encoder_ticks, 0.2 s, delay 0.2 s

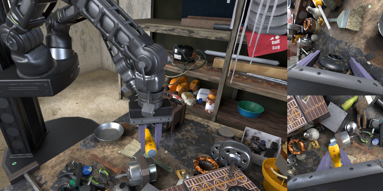R joints 26 38 -14 79 -9 51 56, 504 -527 118, 3 0 -100, -100 -4 -3, 31. L joints -44 78 -4 74 -84 8 -12, 556 -318 61, 46 -46 -76, -56 52 -65, 103. Torso joints 387. Camera 439 -937 496, 9 89 -45, 100 -9 2
2344,2479,1891,2945,1949,2626,2684,31,1544,2939,2002,2886,1098,2138,1908,103,387

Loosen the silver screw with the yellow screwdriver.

2308,2406,1822,3099,1989,2551,2902,0,1544,2937,2003,2888,1098,2138,1907,94,387
